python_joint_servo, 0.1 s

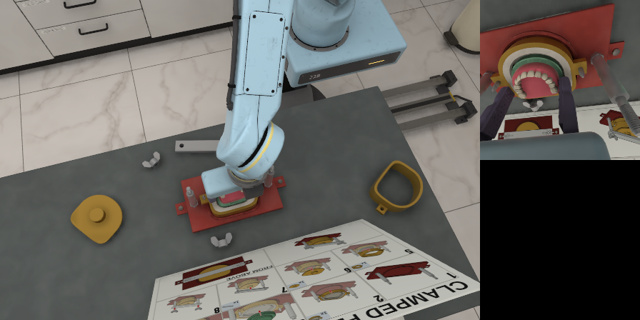R joints 55 38 25 97 -35 58 -39, 478 -330 55, 0 0 -100, -3 100 0, 63. Torso joints 501. Camera 688 -409 708, -38 12 -92, 27 96 1
arm.servo_j([0.956, 0.662, 0.428, 1.693, -0.615, 1.008, -0.683])
arm.gripper.move(0.063)
torso.move(0.501)

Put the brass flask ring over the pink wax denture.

arm.servo_j([0.950, 0.616, 0.440, 1.647, -0.638, 1.142, -0.785])
